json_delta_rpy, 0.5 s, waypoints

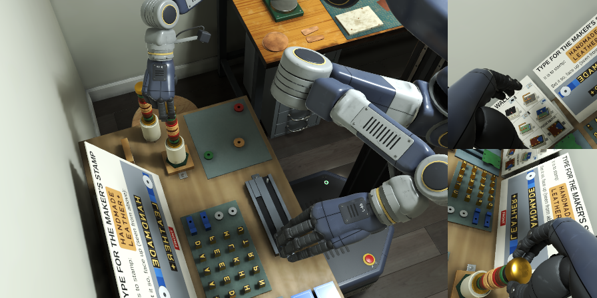R 547 -166 1082, 0 -1 -100, 40 92 -1, 28, tips 14 24 124, 24 66 125, 6 68 125, -9 40 59, -21 40 54. L 420 319 1261, 25 -4 -97, -95 16 -26, 96, tips 15 12 123, 21 -106 124, 4 -106 125, -13 -107 122, -28 -104 102. Base. Camera 669 549 2022, -19 -50 -85, -94 35 0

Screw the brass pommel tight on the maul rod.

{"right": {"position": {"x": 0.1, "y": 0.8, "z": -1.0}, "rotation": {"roll": 0.0, "pitch": 0.0, "yaw": -44.8}, "grip": 0.14, "thumb": {"thumb_x": 1.4, "thumb_y": 14.5, "thumb_z": -3.6}, "index": {"index_x": -1.0, "index_y": -6.7, "index_z": -1.8}, "middle": {"middle_x": -0.6, "middle_y": -8.4, "middle_z": -2.9}, "ring": {"ring_x": -0.9, "ring_y": 1.2, "ring_z": -2.8}, "little": {"little_x": 0.0, "little_y": 1.0, "little_z": -2.0}}, "left": {"position": {"x": 0.9, "y": 0.5, "z": -0.4}}, "base": {"forward": -0.1, "left": 0.1, "turn_left": 0.0}}
